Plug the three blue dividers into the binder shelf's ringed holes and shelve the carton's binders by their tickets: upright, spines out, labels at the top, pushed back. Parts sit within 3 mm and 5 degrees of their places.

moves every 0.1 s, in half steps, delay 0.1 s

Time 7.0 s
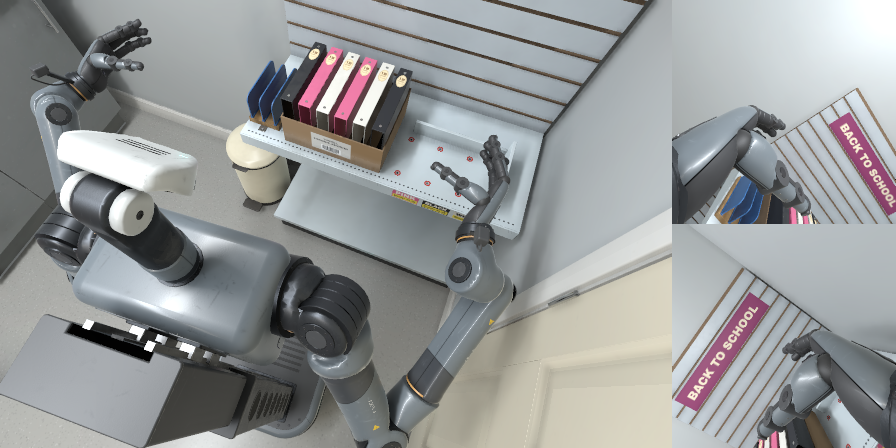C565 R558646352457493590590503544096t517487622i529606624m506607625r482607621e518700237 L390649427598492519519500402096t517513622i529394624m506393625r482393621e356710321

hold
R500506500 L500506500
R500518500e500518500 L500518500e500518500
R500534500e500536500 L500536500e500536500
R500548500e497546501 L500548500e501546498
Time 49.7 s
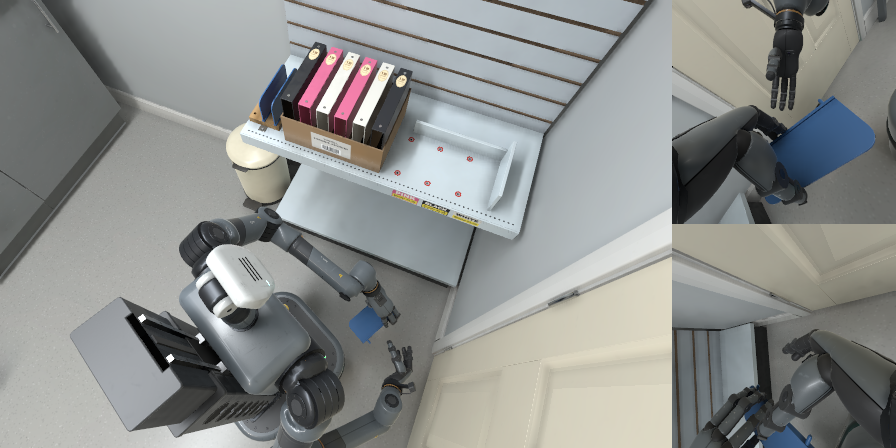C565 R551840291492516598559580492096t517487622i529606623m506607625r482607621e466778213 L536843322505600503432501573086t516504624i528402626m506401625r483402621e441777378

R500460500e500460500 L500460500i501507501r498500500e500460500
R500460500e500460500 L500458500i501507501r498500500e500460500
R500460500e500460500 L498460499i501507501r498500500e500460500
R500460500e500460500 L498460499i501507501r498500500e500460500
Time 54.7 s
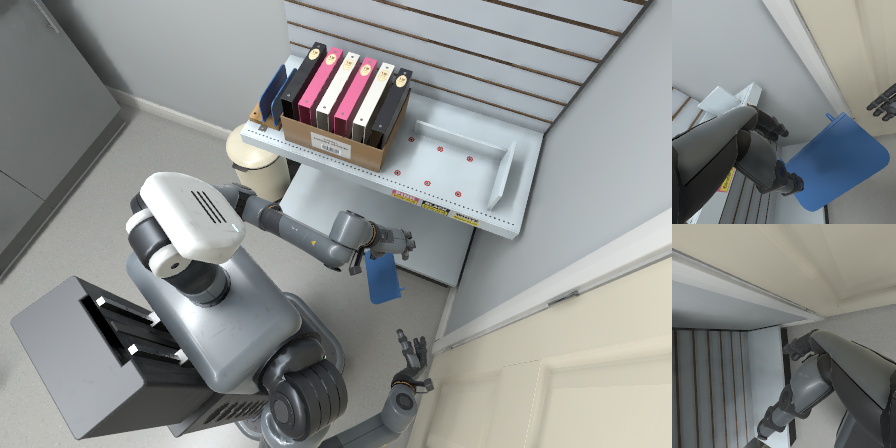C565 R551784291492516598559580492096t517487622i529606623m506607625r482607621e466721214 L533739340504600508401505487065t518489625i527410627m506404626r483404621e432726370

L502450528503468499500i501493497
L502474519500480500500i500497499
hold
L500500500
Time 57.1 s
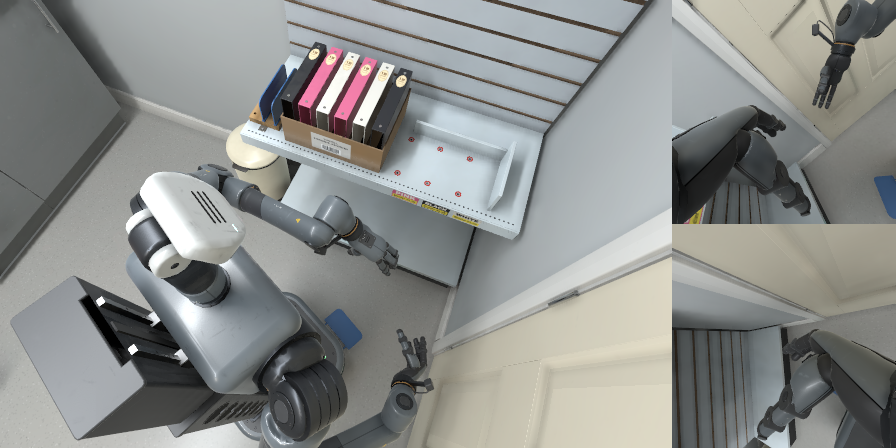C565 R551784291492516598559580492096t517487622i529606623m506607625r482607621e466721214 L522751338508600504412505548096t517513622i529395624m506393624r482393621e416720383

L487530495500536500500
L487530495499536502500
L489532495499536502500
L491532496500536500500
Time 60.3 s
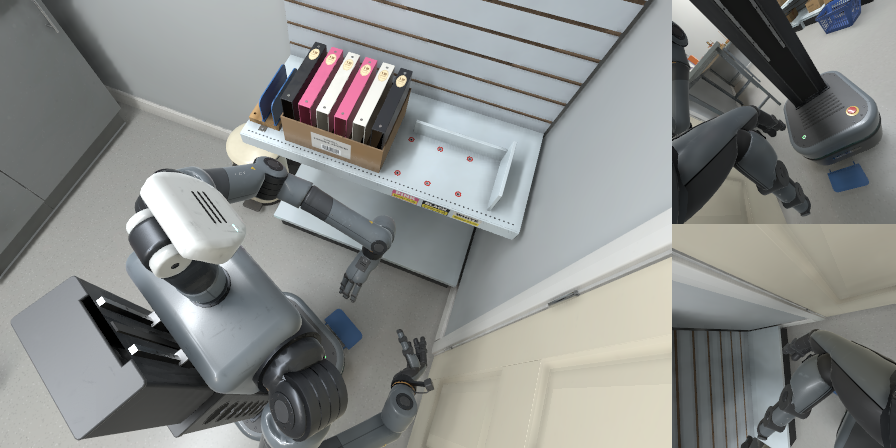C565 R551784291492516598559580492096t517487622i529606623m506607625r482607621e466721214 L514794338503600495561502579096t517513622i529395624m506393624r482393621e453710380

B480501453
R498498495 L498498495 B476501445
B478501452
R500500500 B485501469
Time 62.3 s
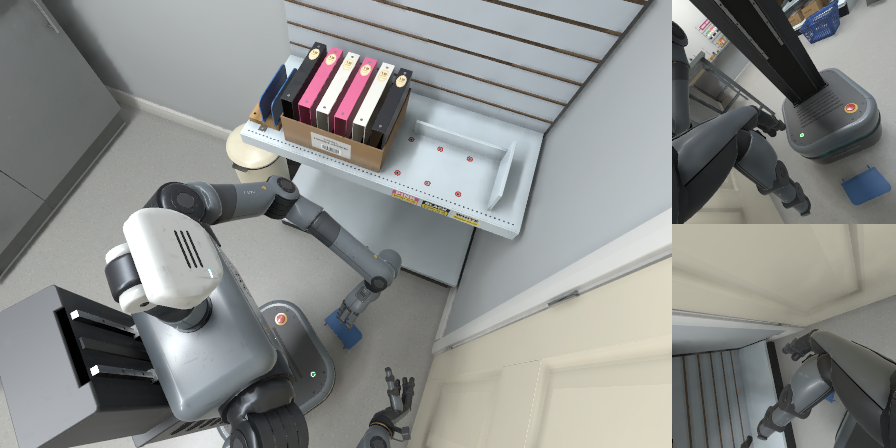C565 R542790265508516598557580482096t517487622i529606623m506607625r482607621e445727204 L513801318503600495573502568096t517513622i529395624m506393624r482393621e461717369

R500550500e503544504 L500550500e500544496
R499550502e503544504 L499550502e500544496
R499544502e502542501 L499544502e500542500
R500540500e500542500 L500540500e499542502
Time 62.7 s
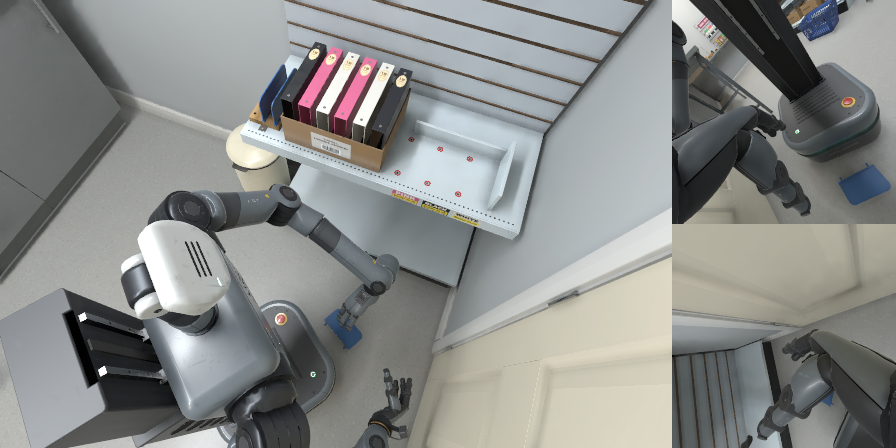C565 R542801265508516598557580482096t517487622i529606623m506607625r482607621e445737204 L513811318502600495573502568096t517513622i529395624m506393624r482393621e461726368

R500540500e500542500 L500540500e499542502
R500540500e500542500 L500540500e499542502
R500542500e500542500 L500542500e499542502
R500542500e500542500 L500542500e500542500
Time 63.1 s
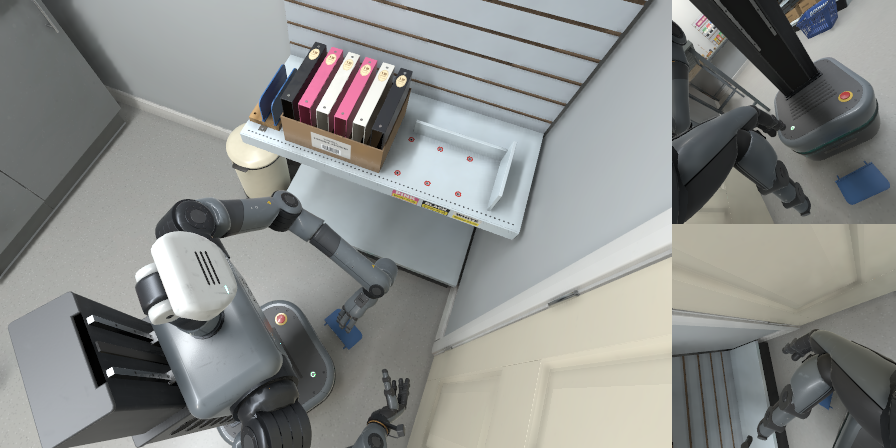C565 R542810265508516598557580482096t517487622i529606623m506607625r482607621e445746204 L513820318503600495573502568096t517513622i529395624m506393624r482393621e461735368

R500540500e500542500 L500540500e499542502
R500542500e500542500 L500542500e499542502
R500544500e500544500 L500544500e500544500
R500542500e501542498 L500542500e500544500
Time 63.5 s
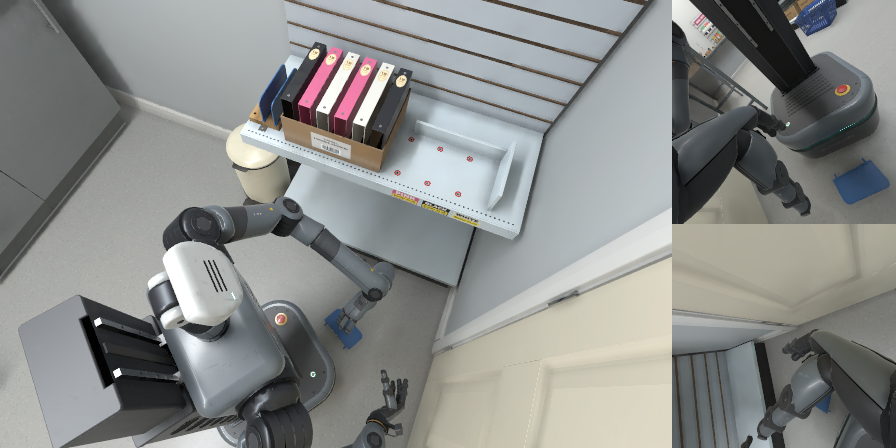C565 R542819265508516598557580482096t517487622i529606623m506607625r482607621e445755204 L513829318503600495573502568096t517513622i529395624m506393624r482393621e461744368

R500544500e500542500 L500544500e500544500
R500542500e500542500 L500542500e500542500
R500540500e500542500 L500540500e499542502
R500542500e500542500 L500542500e500542500
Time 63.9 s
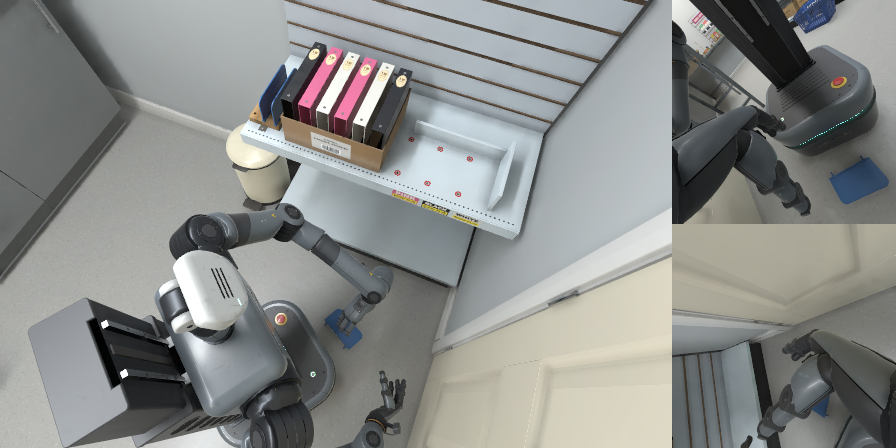C565 R542828265508516598557580482096t517487622i529606623m506607625r482607621e445764204 L513839318503600495573502568096t517513622i529395624m506393624r482393621e461753368

R500544500e500542500 L500544500e500542500
R500542500e500542500 L500542500e500542500
R500540500e498540499 L500540500e499542502
R500542500e500542500 L500542500e500542500
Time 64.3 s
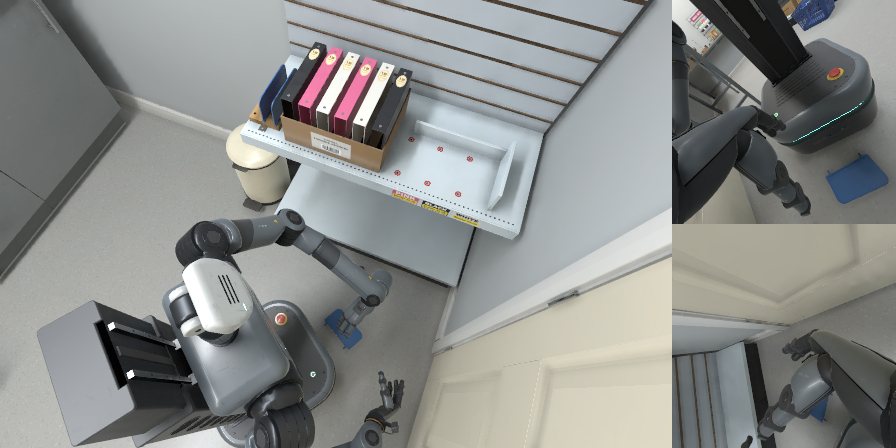C565 R542837265508516598557580482096t517487622i529606623m506607625r482607621e445773204 L513848318503600495573502568096t517513622i529395624m506393624r482393621e461762368

R500542500e500542500 L500542500e500542500
R500540500e498540499 L500540500e499542502
R500542500e500542500 L500542500e499542502
R500544500e500544500 L500544500e500544500
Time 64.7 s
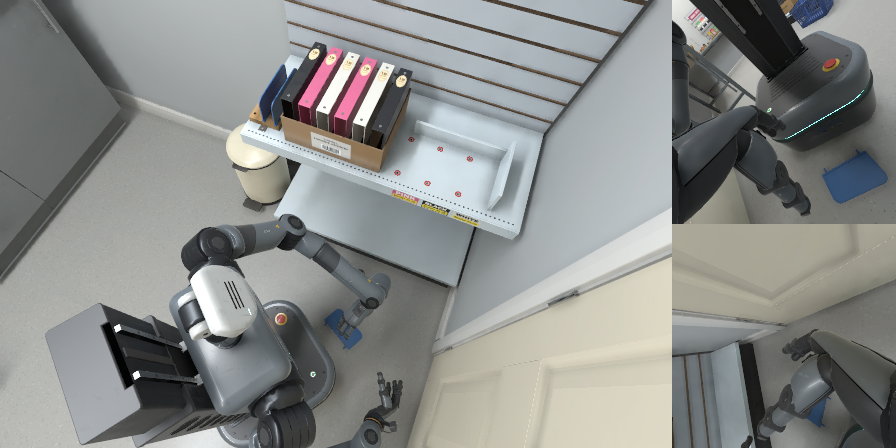C565 R542846265508516598557580482096t517487622i529606623m506607625r482607621e445782204 L513857318503600495573502568096t517513622i529395624m506393624r482393621e461772368

R500544500e500544500 L500544500e500544500
R500544500e500542500 L500544500e500544500
R500544500e500542500 L500544500e500542500
R500542500e500542500 L500542500e499542502
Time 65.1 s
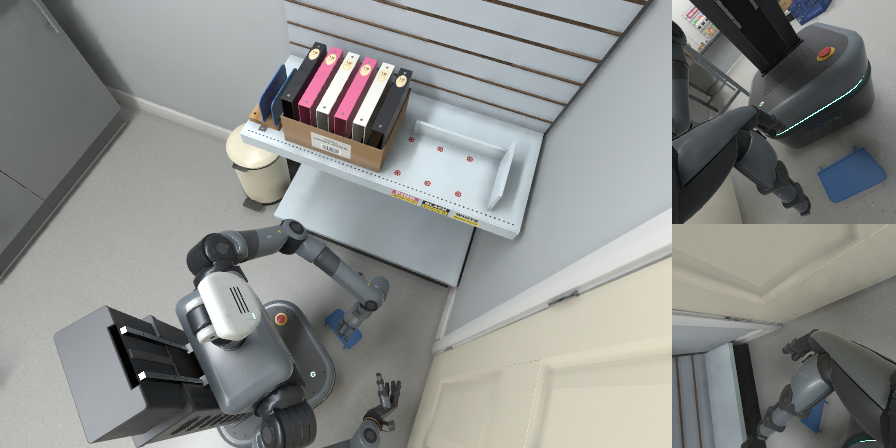C565 R542856265508516598557580482096t517487622i529606623m506607625r482607621e445792204 L513866318503600495573502568096t517513622i529395624m506393624r482393621e461781368

R500540500e498542499 L500540500e499542502
R500540500e500542500 L499540502e499542502
R500542500e500542500 L500542500e500542500
R500542500e500542500 L500542500e500542500
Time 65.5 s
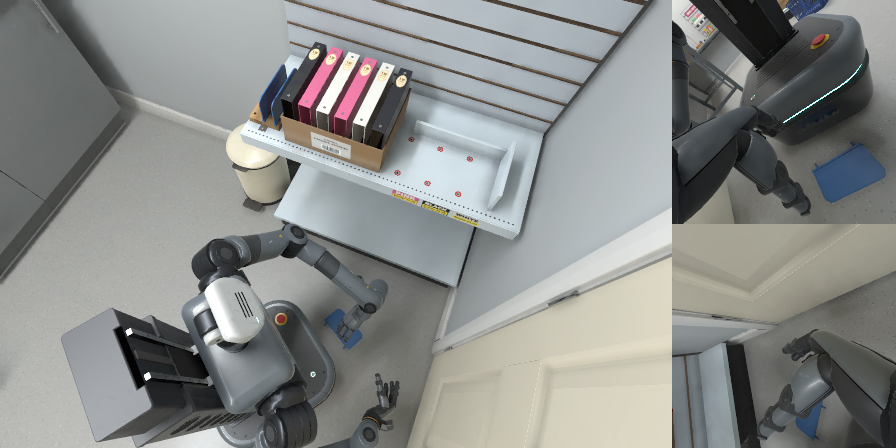C565 R542865265508516598557580482096t517487622i529606623m506607625r482607621e445801204 L513875318503600495573502568096t517513622i529395624m506393624r482393621e461790368

R500542500e500542500 L498542499e500542500
R500540500e500540500 L500540500e499542502
R500542500e500542500 L500542500e500542500
R500540500e500542500 L500540500e499542502
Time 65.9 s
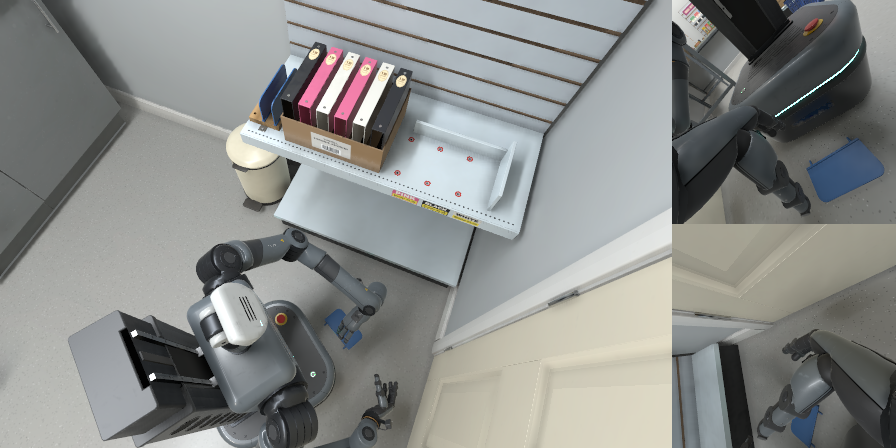C565 R542874265508516598557580482096t517487622i529606623m506607625r482607621e445810204 L513884318503600495573502568096t517513622i529395624m506393624r482393621e461799368

R500536500e499540497 L500536500e498540504
R500528500e496536494 L500528500e499538506
R500522500e497528496 L500522500e500528504
R500516500e498518499 L500516500e499518502
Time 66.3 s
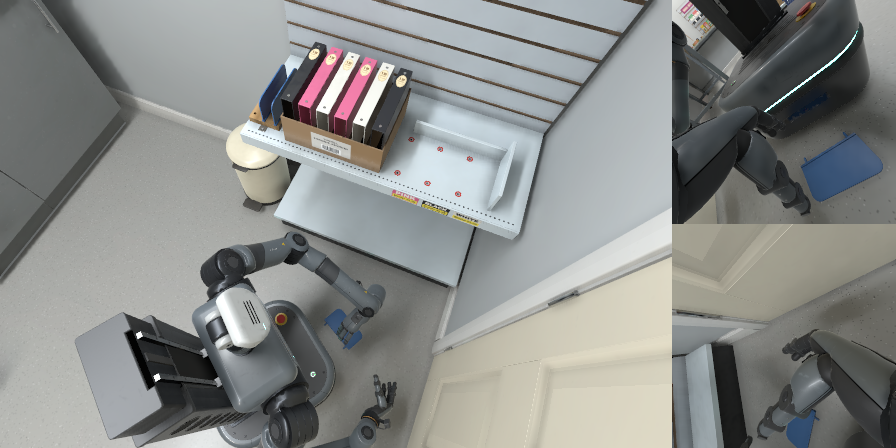C565 R542882265508516598557580482096t517487622i529606623m506607625r482607621e445819204 L513892318503600495573502568096t517513622i529395624m506393624r482393621e461808369

R498510499e500508500 L500510500e501508498
hold
R500502500
hold
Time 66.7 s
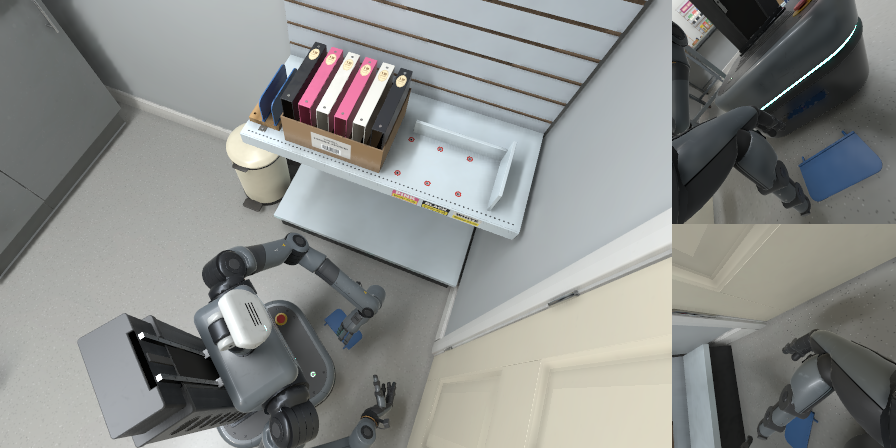C565 R542884265508516598557580482096t517487622i529606623m506607625r482607621e445821203 L513894318502600495573502568096t517513622i529395624m506393624r482393621e461810369

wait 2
R500508500e500508500 L500508500e500508500
R500522500e500522500 L500522500e500522500
R500538500e499536502 L500538500e501536498
R500548500e502544505 L500548500e500544496
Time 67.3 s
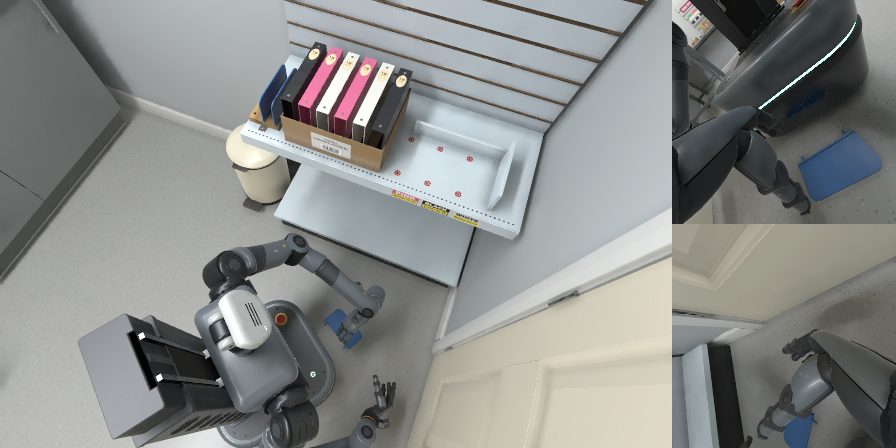C565 R542886265508517598557580482096t517487622i529606623m506607625r482607621e445823204 L513897318503600495573502568096t517513622i529395624m506393624r482393621e461812369

R500550500e503546504 L500550500e501546494
R500546500e502544501 L500546500e501544498
R500542500e500542500 L500542500e500542500
R500540500e500542500 L500540500e500540500
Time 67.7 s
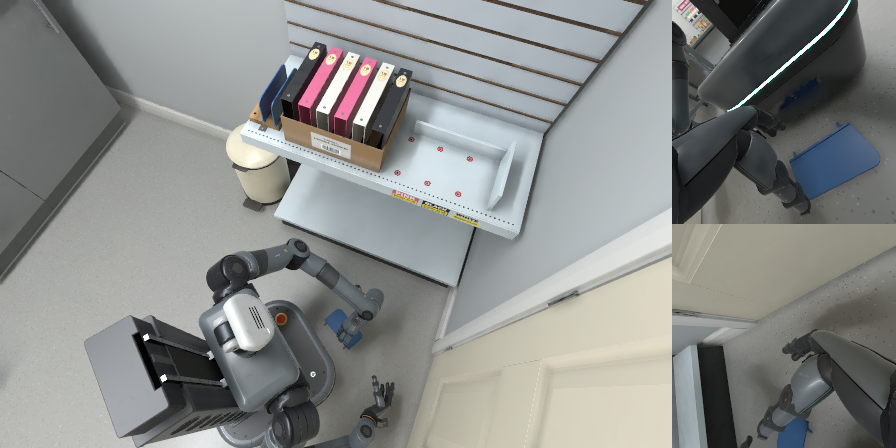C565 R542896265508516598557580482096t517487622i529606623m506607625r482607621e445832204 L513907318502600495573502568096t517513622i529395624m506393624r482393621e461822368

R500536500e499540497 L500536500e499540502
R500524500e498534495 L500526500e498534508
hold
L500500500
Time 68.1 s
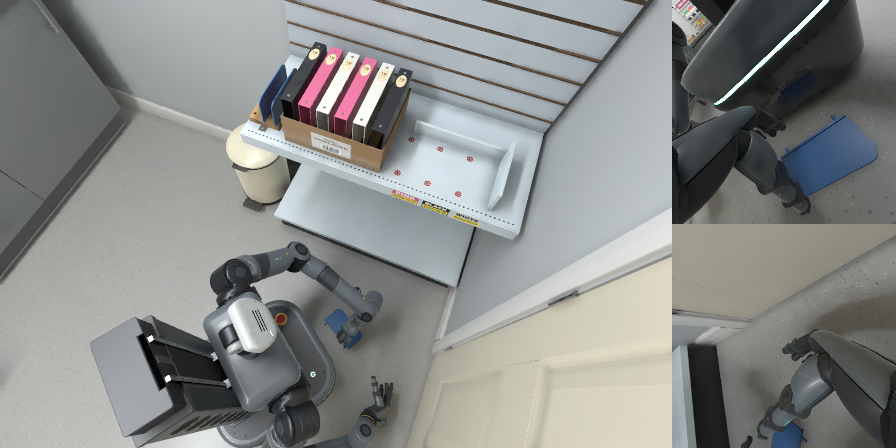C565 R542904265508516598557580482096t517487622i529606623m506607625r482607621e445841204 L513914318502600495573502568096t517513622i529395624m506393624r482393621e461830369

R500502500
hold
hold
L498520499503500499500
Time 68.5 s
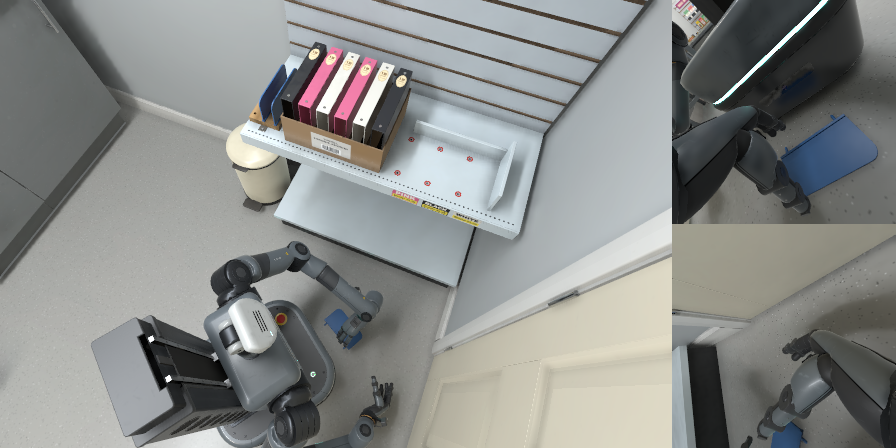C565 R542904265508516598557580482096t517487622i529606623m506607625r482607621e445841204 L513914318503600495573502568096t517513622i529395624m506393624r482393621e461830369

L495538497503502499500
L493552496504502500500
L494554499505502498500
L496548498
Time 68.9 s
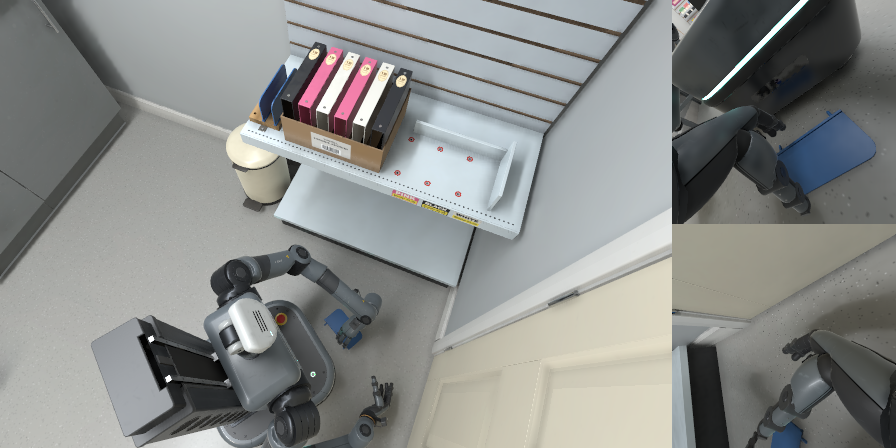C565 R542904265508516598557580482096t517487622i529606623m506607625r482607621e445841204 L512921318503600497574500567096t517513622i529395624m506393624r482393621e461832365

L498536499
L498526499
L500518500
L500514500
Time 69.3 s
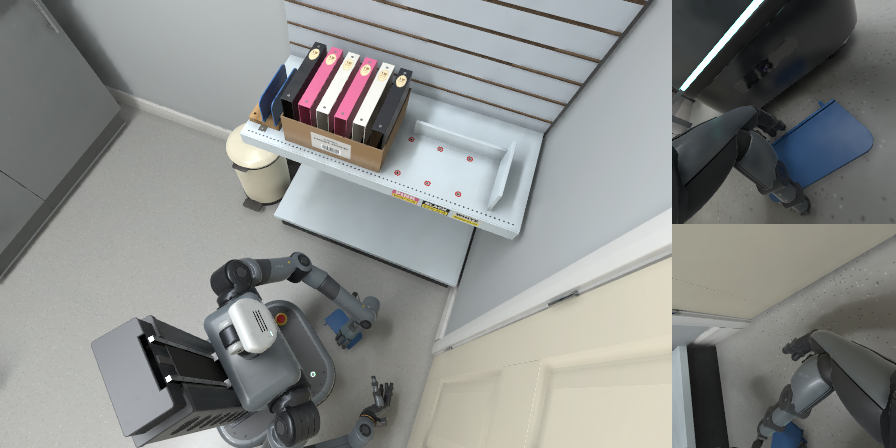C565 R542904265508517598557580482096t517487622i529606623m506607625r482607621e445841204 L512929318503600498574499567096t517513622i529395624m506393624r482393621e462835360

L500510500
L499506502
hold
hold
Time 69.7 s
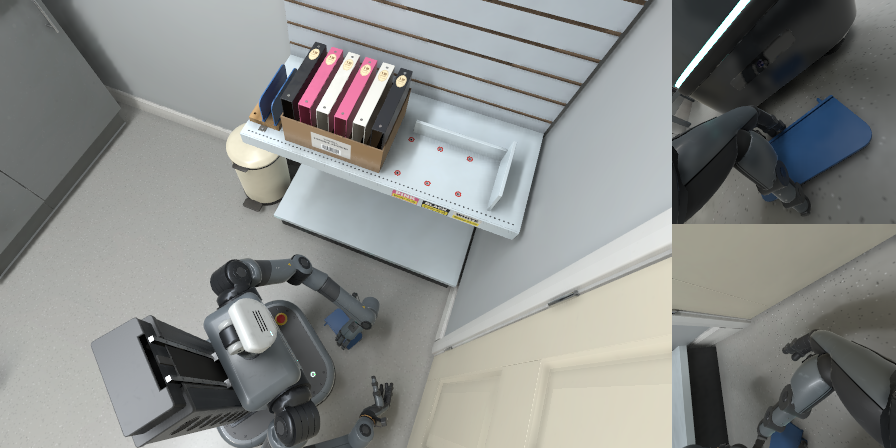C565 R542904265508516598557580482096t517487622i529606623m506607625r482607621e445841204 L512931318503600497574499567096t517513622i529395624m506393624r482392621e462835358

Lr500501500
Lr500502501
Lt500496501i500505501m500505500r501506500
L498504499
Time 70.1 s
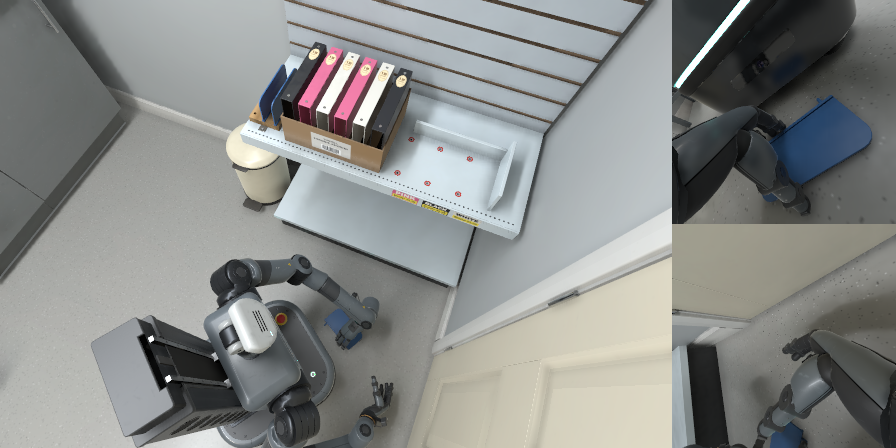C565 R542904265508516598557580482096t517487622i529606623m506607625r482607621e445841204 L512931318503600497574499567096t517512622i529396624m506393624r482392621e462835358

Lm500506500
Lt500495501i500496499m500506500r501507501
L501506503t500494501i500498499m500501500r501507501
Lt500490502i500501500m500501501r501507501
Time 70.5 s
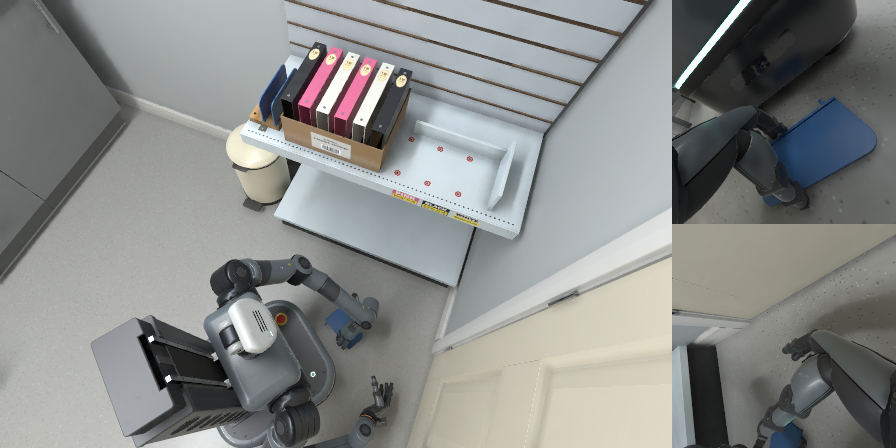C565 R542904265508516598557580482096t517487622i529606623m506607625r482607621e445841204 L511932317503600497574500567092t517508623i528400626m506399624r482396620e462835358

Lt500486502i500505501m500502501
Lt500486503m500503501
Lt500487501i500505501r501508501
Lt500488501m500504500
hold
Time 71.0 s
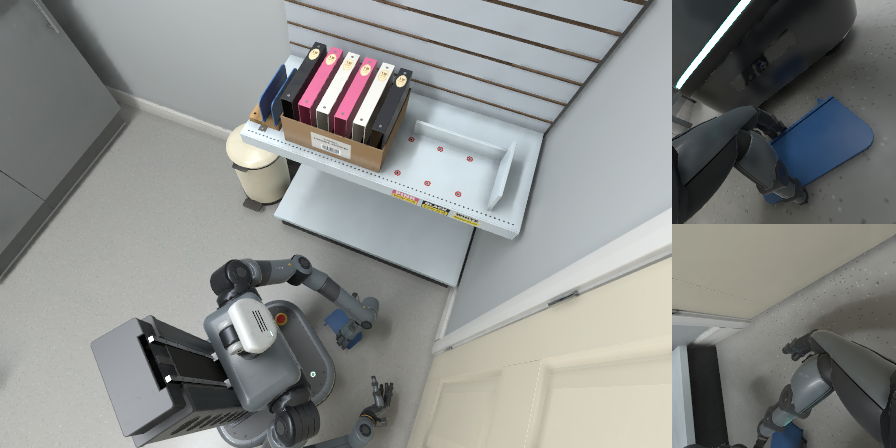C565 R542904265508516598557580482096t517487622i529606623m506607625r482607621e445841204 L512931317503600496574500567087t517504624i528401625m506399625r482396620e462835358

hold
Lr501509502
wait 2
L501504503
L501500503
L501496503
L501490503
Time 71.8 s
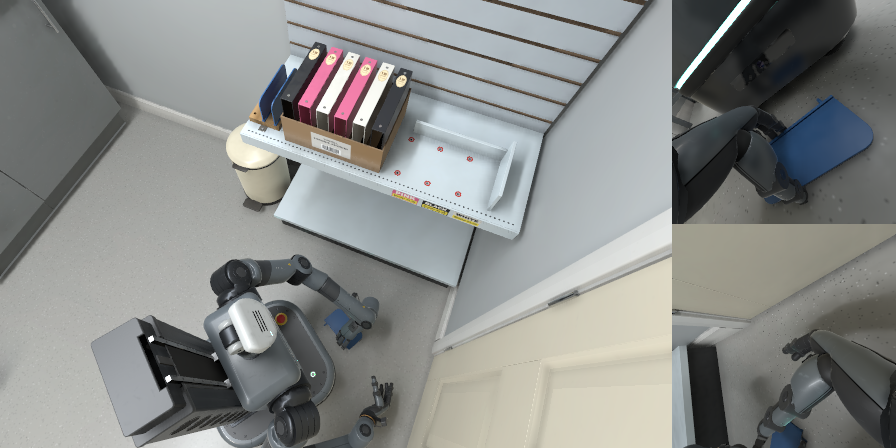C565 R542904265508516598557580482096t517487622i529606623m506607625r482607621e445841204 L512931318503600497574500567086t517504624i528401625m506400624r482397620e462835358

L499480502i500505501r500505501
L501472503502496501500t500488502r500500499
L505470507502486501500
L511474514500476500500
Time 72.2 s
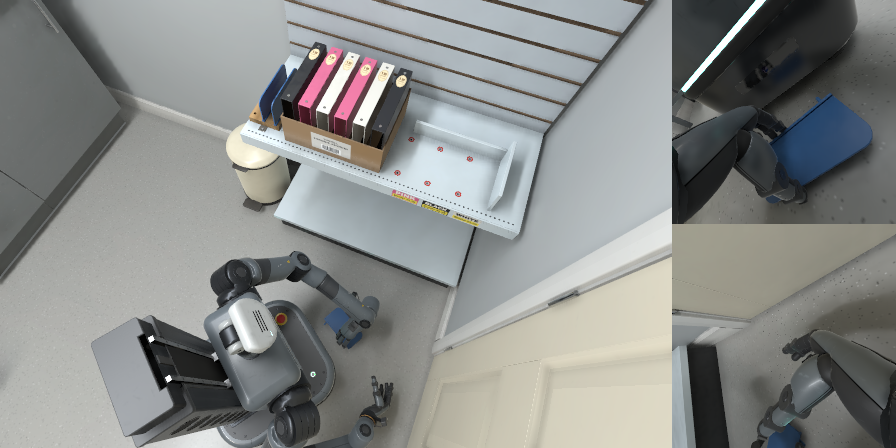C565 R542904265508516598557580482096t517487622i529606623m506607625r482607621e445841204 L512928318503600498574499568086t517503624i528401625m506400624r483403621e461834362

L513478518500468500500e484492532
L512482520500464500500e481494533
L514482521500464500500t501489501i500507501r500501501
L514482521499464502500
